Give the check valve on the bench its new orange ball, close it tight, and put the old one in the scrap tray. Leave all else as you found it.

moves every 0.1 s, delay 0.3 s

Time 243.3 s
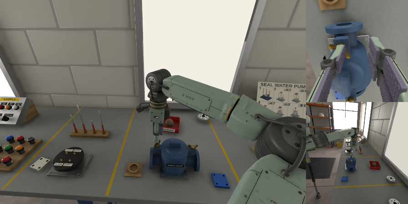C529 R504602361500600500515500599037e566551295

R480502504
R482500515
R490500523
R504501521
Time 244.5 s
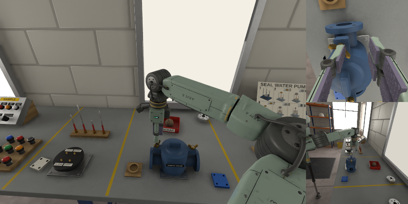C529 R504602360500600500515500599037e566551295

R480502504
R482501515
R490500523
R504500520
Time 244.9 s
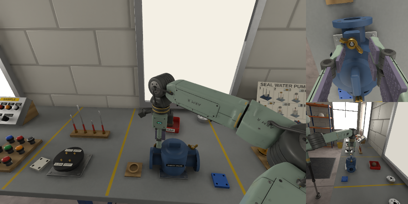C529 R505604356499600501515499599037e568552292

R513500513
R510496501
R503492492e503492492
R506494486
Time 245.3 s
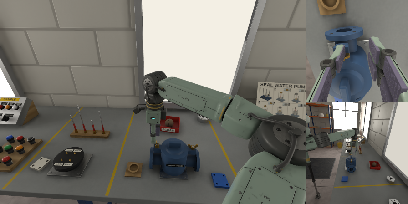C529 R501604363500600500515500599038e563552298

R512498484
R511504484
R503508488
R489506495
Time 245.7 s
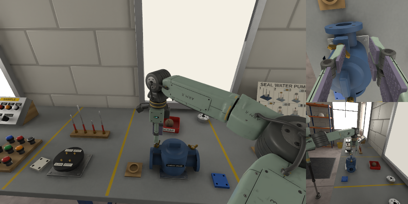C529 R504602361500600500515500599037e565551295

R479502504
R481500515
R489500523
R504500520
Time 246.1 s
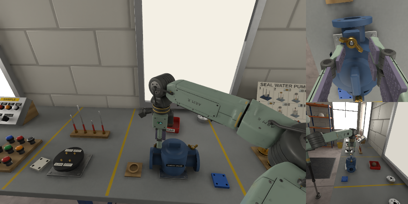C529 R505604356499600501515500599037e568551291

R513500513
R510496501
R503492491
R507493485
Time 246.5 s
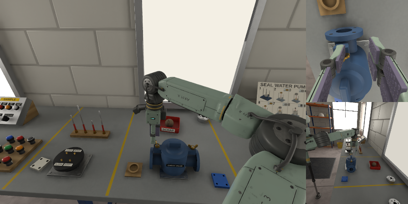C529 R501604363499600500515500599038e563551298

R513498484
R511504485
R502508488
R489506495
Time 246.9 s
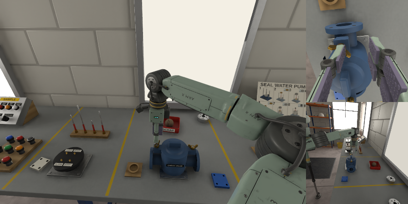C529 R504602361500600500515500599037e565551294

R479503504
R481500516
R489500523
R504500520
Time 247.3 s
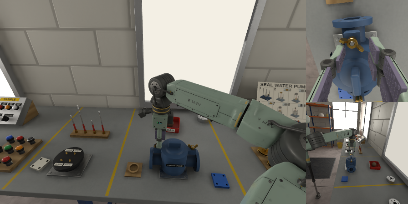C529 R505604356499600501515500599037e568551291

R514500512
R511496501
R503492492
R506493485
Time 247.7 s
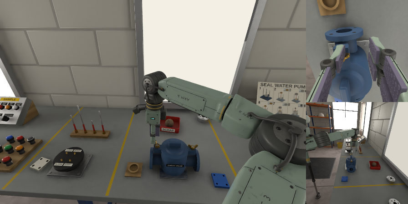C529 R501604363500600500515501599038e563552298

R512497484
R511500490
hold
hold
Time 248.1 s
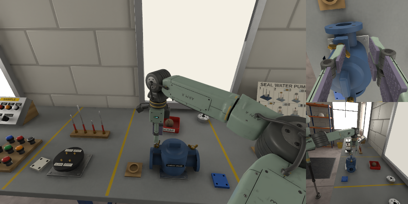C529 R503602362499600500515500599037e565551294

hold
R500504495
R498508491
R489506495
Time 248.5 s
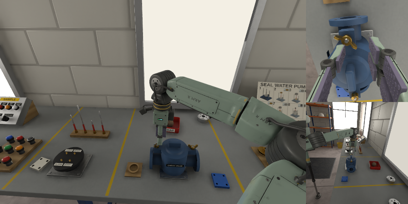C529 R507602358499600500515500599037e568551291

R480502504
R481500515
R489500523500500500500
R504500520
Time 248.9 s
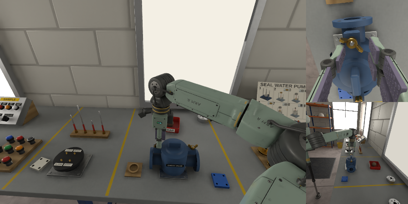C529 R505604356499600500515500599037e568551291

R513499514
R510496501
R503492491
R506494485
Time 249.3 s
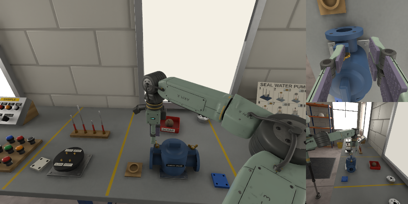C529 R501604363500600500515501599038e563552298

R512499484
R511504485
R503507488
R489506496
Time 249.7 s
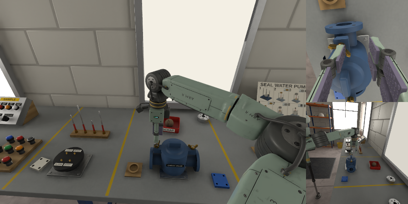C529 R504602361500600500515500599037e565551295

R479503505
R482500509
R491500506
R503500495
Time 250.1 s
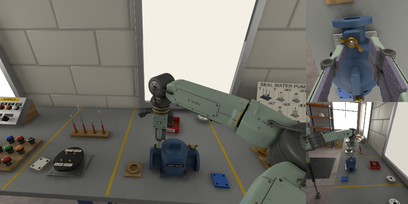C529 R505604356500600500515500599037e568551291

R509501486
R508506488
R504510495
R502509500
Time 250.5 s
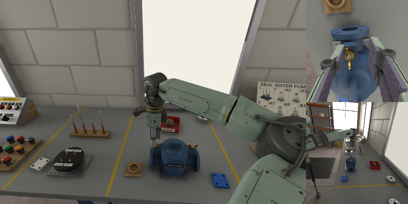C529 R501604357500600500515500599037e565551294

hold
hold
R500500499500500500463
R500500500
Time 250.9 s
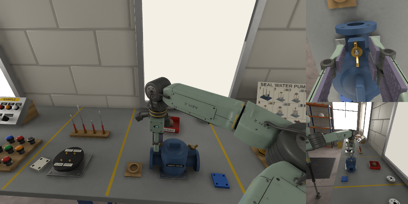C529 R503607354500600500515500599037e568552291

hold
hold
hold
hold
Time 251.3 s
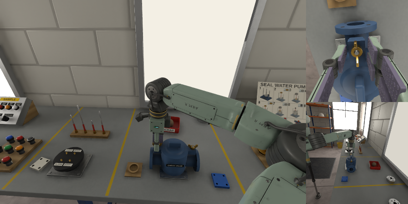C529 R503608354500600500515500599029e568552291

hold
hold
hold
hold
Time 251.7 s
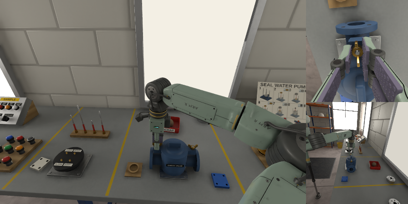C529 R503608354500600500515500599015e568552292

R500500501500520500500e500504502
R500500501500541500500e500502501
R500500501500549500500e499497499
R500500501500550500500e500501501
